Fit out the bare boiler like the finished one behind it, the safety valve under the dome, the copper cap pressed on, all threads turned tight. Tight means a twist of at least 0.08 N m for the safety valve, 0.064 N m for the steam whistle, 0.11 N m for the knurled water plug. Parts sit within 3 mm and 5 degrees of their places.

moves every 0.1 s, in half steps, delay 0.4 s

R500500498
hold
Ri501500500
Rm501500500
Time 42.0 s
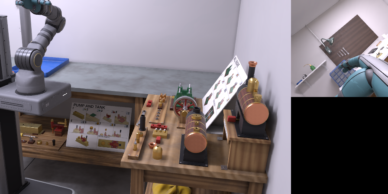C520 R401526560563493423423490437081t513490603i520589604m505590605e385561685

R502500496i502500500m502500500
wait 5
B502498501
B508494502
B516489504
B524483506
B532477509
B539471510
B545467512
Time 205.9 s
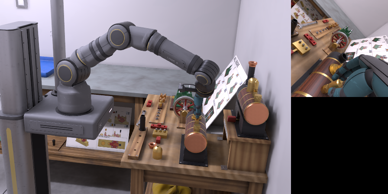C520 R552616530500600500516500599013t513526604i520551606m506551605e483548534

R500500498500512500500t502516495i498495497m499495497
R500500498500552500500t502519493i498492496m499493496
R502498500500598500500t501512497i499494498m500495498e448432537
R502498500500632500500t501512496i499493497
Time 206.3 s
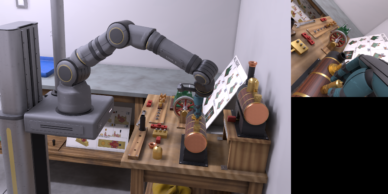C520 R552616531500600500520500598010t513525605i520547606m506547606e482547535

R502498500500640500500t501514495i498492497
R500500498500642500500t502516494m500495497
R500500498500640502500t502517494m499494497
R500500500500626502500i498492497
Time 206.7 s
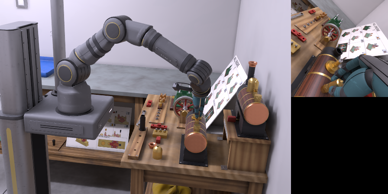C520 R552617530500600500546500589006t513528604i520547605m505546605e477541537

R500500500500610500500
R500502500498596500500
R502502498498596500500e522530635
R502502498498598502500
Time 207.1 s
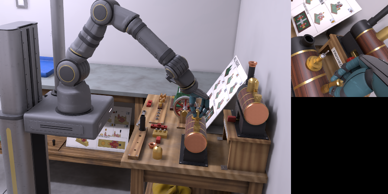C520 R552617530499600500597501522006t512529604i521547605m505547605e466530548

R502498498498604502500t504515495i497491496
R502498498498616502500
R502496498496630500500
R502498498496640500500
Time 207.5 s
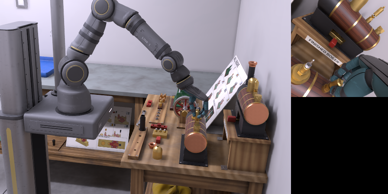C520 R552617530499600501591501459005t511530604i521547605m504547605e466530564

R502498498496644502500
R500498498498644502500
R500500498500644502500
R500500498500638502500
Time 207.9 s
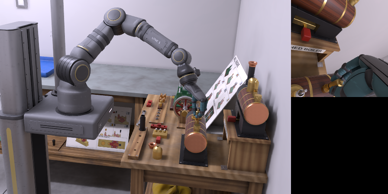C520 R552617530500600502544502410005t512529604i520547605m504546605e474547590

R500500498502630502500
R498500498502590502500
R498498498502548502500
R498498498
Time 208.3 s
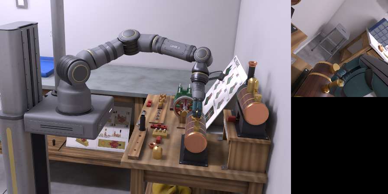C520 R552616530501600500459500409005t511529604i520547605m504547605e488566587

hold
hold
R498498498500502500500t504512496i498491497m500494497
R498498498500496500500t502505499i499497499m500498499
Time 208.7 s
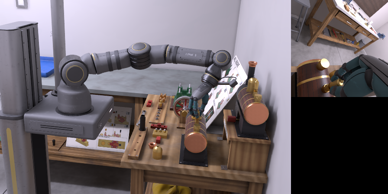C520 R552617530501600500414500449005t511530604i520547605m504547605e498573566

R500498498500458500500t500499500i500501500m500501500e483488565
R500498498500412500500t500499500m500502500
R500498498500376500500t500499500i500502500m500502500
R498498498500360500500t500498500i500502500m500502500
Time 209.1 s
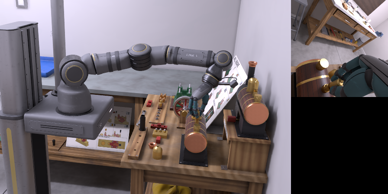C520 R552617530500600500413500450005t511529604i520547605m504547605e498574565

R498498498498356500500t500496500i500504500m500504500
R498500498498354500500
R500502498498354500500
R500502498500354500500t501500500i500502500m500502500
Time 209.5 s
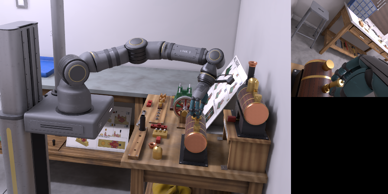C520 R553616530500600501441501419009t511527604i520549605m504549605e492569581

R500502500500364500500m501501500
R500502500500380498500m501501500
R502500500500392498500t501500500e460418347
R504496500500400498500
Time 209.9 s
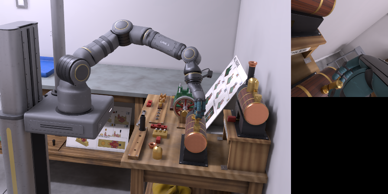C520 R552616530500600501525501403017t511524604i520553605m504553605e477553593

R502492498500406498500
R502490498500410498500
R502492498502398498500
R504496500504378500500e530524425
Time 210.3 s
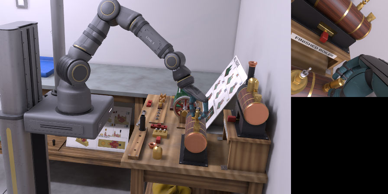C520 R552618530499600500586501448018t512524604i520554605m505554605e467532571

R504496500504362498500
R504498500504354498500
R502500498504352500500
R500500498504354502500
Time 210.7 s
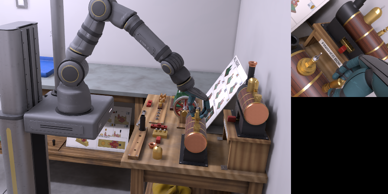C520 R552617530499600498600501504018t512524604i520554605m505554605e464529551

R498502496502390502500
R496502498502440500500
R496500498
hold
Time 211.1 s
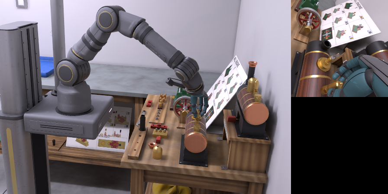C520 R553616531500600499562501579018t513524604i520554605m505554605e474537539

hold
Rt500501500i500498500m501499500
R500500500500504500500t500505500i500495500m501495500
R500500500500506500500i500494500m500495500
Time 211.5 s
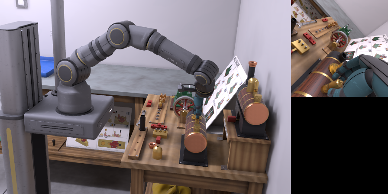C520 R552616530500600500517500599018t513524604i520554605m505554605e482548534

R500500500500506500500t500505500i500494500m500495500
R500498500500506500500t500499500i500494500m500495500
R500498500500506500500i499494500m500494500
R500500500500506500500t501506499i499498499m500498499
R500500498500514500500t501515496i498496497m499497497
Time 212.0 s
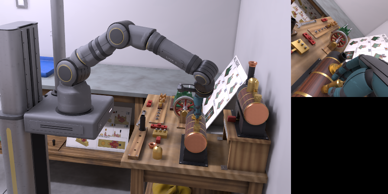C520 R552617530500600500519500598011t513527605i520550606m506551605e482547534

R502500498500550500500t502521493i498494497m499494496
R502498498500592500500i498492497m499493496
R502498500500624500500i498490496m500492496
R502498500500636500500e431428559
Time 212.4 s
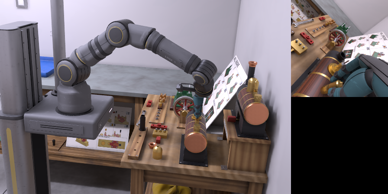C520 R552616531500600500522500597009t512526605i520546606m506547606e481546535

R502500500500636500500m500493497
R500500500500634500500
R500500498500620500500
R500500498500606500500
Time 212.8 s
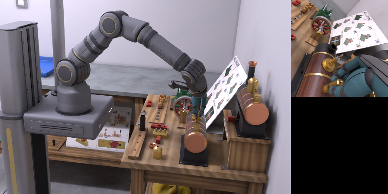C520 R552617530500600500563500578006t512529604i520547606m505547605e474538538

R500502498500596500500
R500502498500592500500
R502502498500592500500e529544644
R502500498498596502500
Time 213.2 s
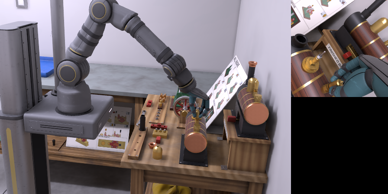C520 R552617530500600500600500508006t512529604i521546605m506547605e465529550

R502498498498610502500
R502498498498624502500
R502498498498634500500
R500498498498636500500
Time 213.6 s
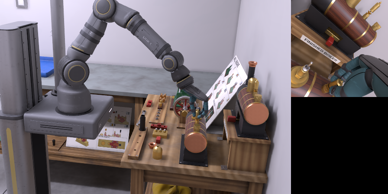C520 R552617530500600501588501452006t512529604i521547605m506547605e466531568

R500498498498638500500
R500500498498638502500
R498500498500638502500t505518493i498492497m499491495
R498500498500626502500
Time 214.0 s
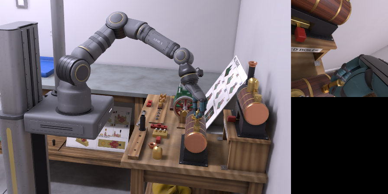C520 R552617530500600501534501406006t512529604i521546605m506548605e475551592

R496500498502584502500
R496498498502540502500
Rt509517494m499490495
R496498498502502502500
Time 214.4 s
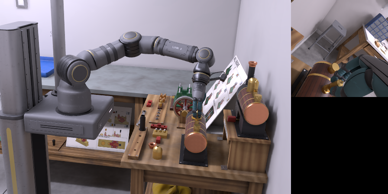C520 R552617530501600500453500412006t510529604i520546605m506549606e490567585

hold
hold
R498498498502502500500t507513496i498495498m499493497
R498498498502504500500t502504499i499499499m500498499
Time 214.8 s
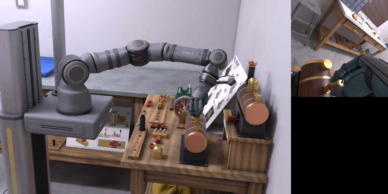C520 R552617530501600499424500435005t509530604i521545605m506549605e496571574

R498498498500506500500t500499500i500501500m500501500
R498500498500498500500t500499500i500501500m500502500
R500502500500456500500t501499500i500502500m500502500
R500504498502406500500t501498500i500503500m500503500e449466603
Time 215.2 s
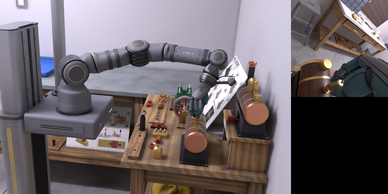C520 R552617530500600500424500435005t509529604i521545605m505548605e496572573

R500504500500368500500t502494500i500509500m500506500
R498504500498354500500t503492500i500511500m500508500
R498504500498352500500t503495500m500506500
R498506498498352500500
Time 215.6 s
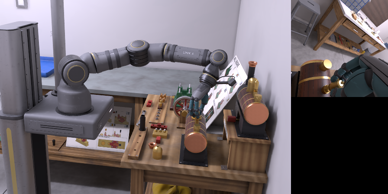C520 R552617530500600500427500432009t508527604i521547605m505550605e495571574

R498508498500354500500i499501500
R498510498500358500500t501500500
R500508500500372500500
R502502500500388498500e461412337
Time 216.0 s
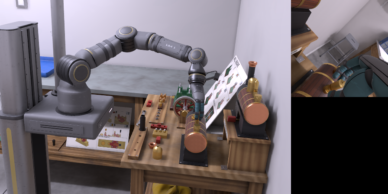C520 R553618530500600501501501400025t511520604i521557605m505558605e481559593

R502498500500400498500e472446352
R502496498502406498500
R502496498502408498500
R504496498502408496500
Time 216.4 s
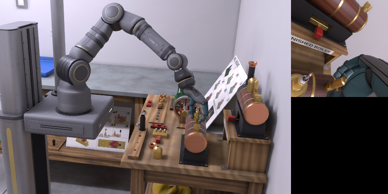C520 R552620530498600500577502436026t512520604i520558605m505559605e470536578

R504500500502396498500
R504502500504376498500
R502504500504360500500
R500504498504354500500
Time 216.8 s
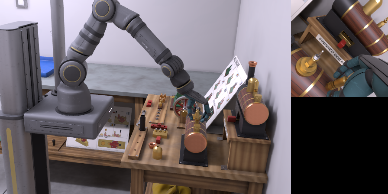C520 R552620530498600499599501490026t512520604i520558605m505559605e466529554

R498506498502354500500e580592450
R498506498502356500500
R498506498502392500500
R498502500502440502500
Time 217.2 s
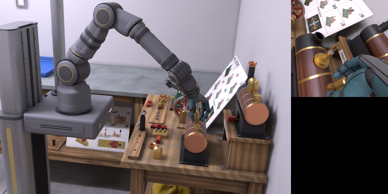C520 R553621531500600499582501558026t512520604i520558605m505559605e471535541

hold
hold
hold
Rt500501500m500499500
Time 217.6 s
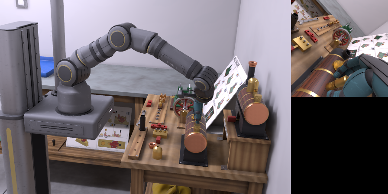C520 R553622530500600500510500600026t512520604i520558605m505559605e484551533

Rt500505500i500496500m500495500
hold
Rt500504500i500496500m500495500
Rt500504500i500496500m500495500
Ri500496500m500495500
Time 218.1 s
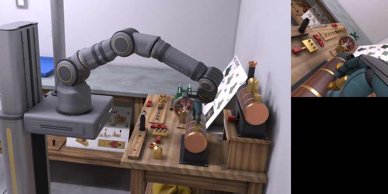C520 R552622530500600500501500600026t512520604i520558605m505559605e486554533

Rt500504500i500496500m500495500
Rt500502500i500496500m500495500
Rt500499500i500496500m500494500
Ri500495500m500500499
